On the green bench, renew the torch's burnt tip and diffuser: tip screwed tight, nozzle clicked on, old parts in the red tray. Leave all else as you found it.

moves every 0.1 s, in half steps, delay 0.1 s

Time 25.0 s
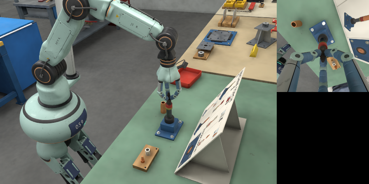C533 R518654471500600500527500404009t500487645i511506645m490507645e440559495

R498496500500396500500
R498496498500396500500
R498496498500398500500
R498496498500396502500
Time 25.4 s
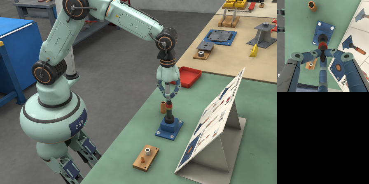C533 R518654471501600500587499451009t500487645i511506645m490507645e440559495

R498496498500398502500
R498496498500398500500
R498496498500398500500
R498496498500398500500
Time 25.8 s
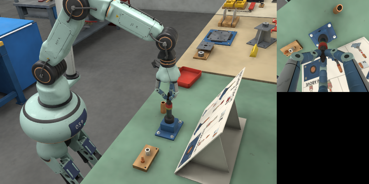C533 R518654471500600500597500526009t500488645i511507645m490507645e440559495

R498496498500396500500
R498496498500396500500i478488485
R498496498500398500500
R500496498500396500500
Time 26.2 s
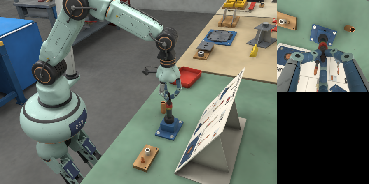C533 R518654471500600500550499586009t500488645i510507645m490507645e440559495

R500496500500398500500
R498496500500398500500
R498496500500396500500
R498496500500396500500
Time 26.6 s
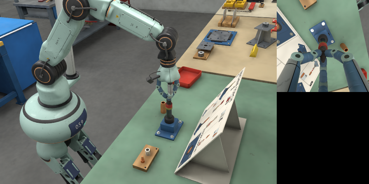C533 R518654471500600501475499597009t500488645i510507645m489507645e441559495

R498496500500396500500
R498496500500404500500
R498496498500442500500
R498496498500480500500
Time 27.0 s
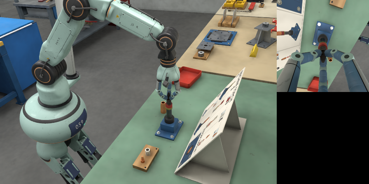C533 R518654471500600500417500556009t500488645i510507645m489507645e441559495

hold
hold
R498496500500510500500t500513493i484490489m518492489
R498496500500522500500t500504498i494496497m506497497
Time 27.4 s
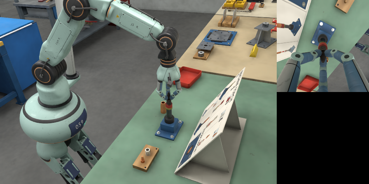C533 R518654471500600500416500554009t500488645i510507645m489507645e441559495

R498496498500530500500t500499500i501501500m499500500
R498494498500540500500t500497500i502502500m497501500
R498496500500566500500t500497500i503502500m497502500
R500498500500592500500
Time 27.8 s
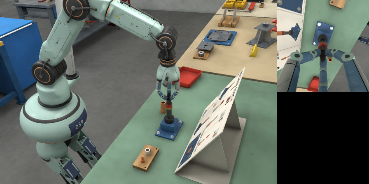C533 R518653471500600500433500575015t500485646i512508646m486509646e440559495

R500500500500604500500
R500502500500608500500
R500502500500608500500i501501500
R500500500500608500500t500498500i502501500m499500500
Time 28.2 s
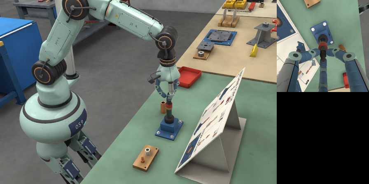C533 R518653471500600501506499600018t500484646i514509646m485510646e440559495

R500500500500608500500i502500500m498500500
R500500502500606500500t500497501i502500501
R500500502500608500500
R500500500500608500500
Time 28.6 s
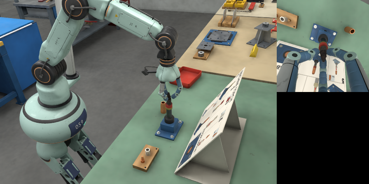C533 R518653471501600500576499565022t500481646i516510646m484510646e440558495

R500500498500606500500i501500500
R500500498500606500500
R500500500500606500500
R500500500500608500500
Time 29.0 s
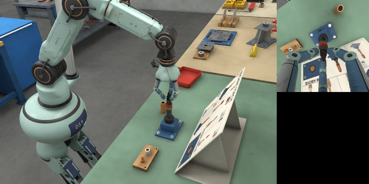C533 R518653471501600500599499490023t500480647i517510647m483510646e440559495

R500500500500608500500
R500500500500608500500
R500500500500606500500
R500500500500608500500
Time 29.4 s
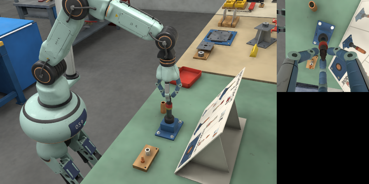C533 R518653471500600500560500420024t500480647i517510647m483510646e440559495

R500500500500606500500
R500500500500606500500
R500500500500606500500
R500500500498606500500
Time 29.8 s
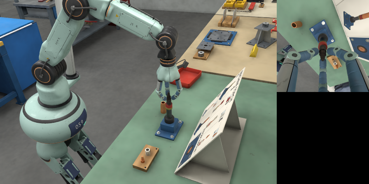C533 R518653471500600500484500401024t500480647i517510647m483510646e441559495

R500500500498606500500
R500500500500608500500
R500498500500608500500
R500498500498598500500t500505500i496498500m503498500
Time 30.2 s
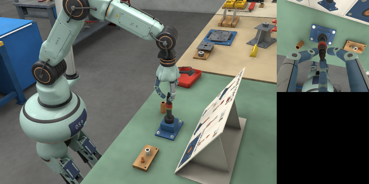C533 R518653471499600500418500443024t500480647i517510647m483510646e441559495

R500500502498554500500
R500500502500500500500t500505500i495497500m503498500
R500500500500444500500t500501500i495497500m504498500
R500500498500406500500
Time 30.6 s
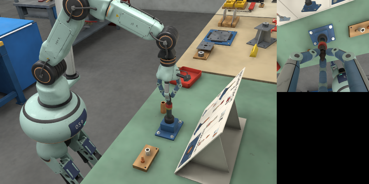C533 R518653471499600500406499465015t500485647i513508647m486508646e441559495

R500500500502392500500t500504498i496498497m503498498
R500500500502392500500t500511495i490494493m510494494
R500500500500390500500t500516492i484490488m516491489
R498498500500390500500t500516492i483489488m517491489
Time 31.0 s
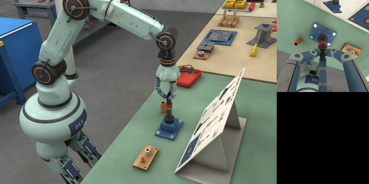C533 R518653471500600500461500408011t500486646i511507646m488506645e441559495

R498498500500390500500t500515492i484489489
R498498500500390500500
R498498500500390500500
R498498498502390500500m515490490
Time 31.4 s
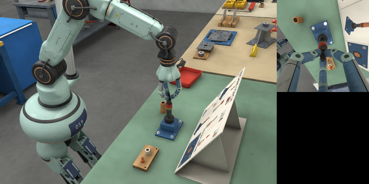C533 R518653471500600499542499409010t500487646i511507645m489507645e440559495

R498498498500390500500
R498498498500390500500
R498498500500390502500
R498498498500392500500
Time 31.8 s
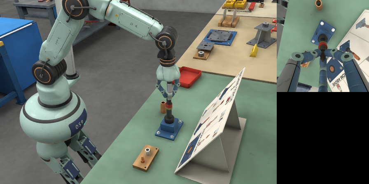C533 R518653471501600500595499470010t500487646i511507646m490507645e440559495

R498498498500390500500
R498498498500388500500
R498498498500390500500
R498498498500390500500
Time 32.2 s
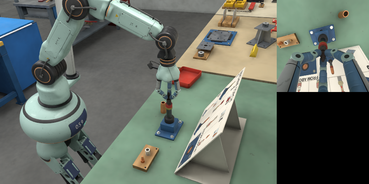C533 R518653471501600500587499550010t500487646i511507646m490507645e440559495

R498498498500390500500
R498498498500390500500
R498498498500390500500
R498498498500390500500
